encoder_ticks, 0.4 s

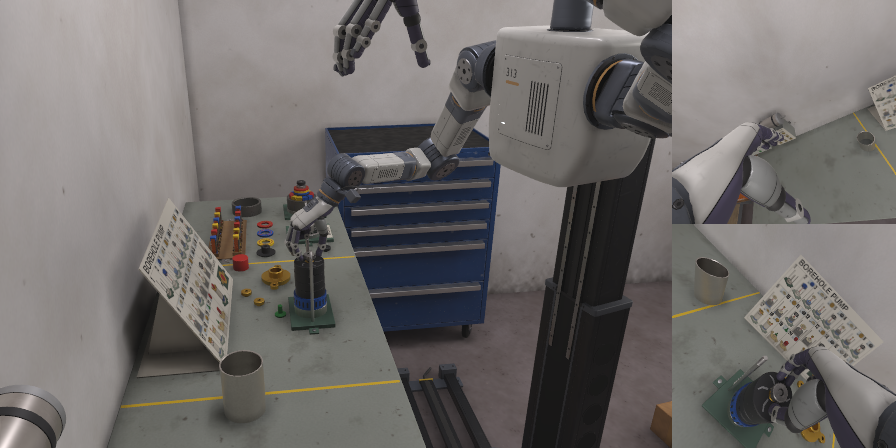R joints -9 38 -5 113 22 -63 24, 461 -338 975, 0 -1 -100, 100 -6 0, 34, tips 15 22 124, 24 71 125, 6 71 125, -10 40 66, -22 39 59. L joints 117 45 -76 101 85 -98 55, 529 190 1497, 0 0 -100, -100 0 0, 96, tips 15 12 123, 21 -106 124, 4 -106 125, -13 -107 122, -28 -104 102. Torso joints 915. Base. Camera 871 873 1589, -34 -86 -39, -93 37 -1
1950,2477,1993,3339,2299,1327,2319,34,15,22,124,24,71,125,6,71,125,-10,40,66,-22,39,59,3381,2563,1185,3198,3010,930,2670,96,15,12,123,21,-106,124,4,-106,125,-13,-107,122,-28,-104,102,915,0,0,2048

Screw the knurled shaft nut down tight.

2061,2696,1845,3192,2888,1479,1668,34,15,22,124,24,71,125,6,71,125,-10,40,66,-22,39,59,3381,2563,1185,3198,3010,929,2670,96,15,12,123,21,-106,124,4,-106,125,-13,-107,122,-28,-104,102,915,0,0,2048
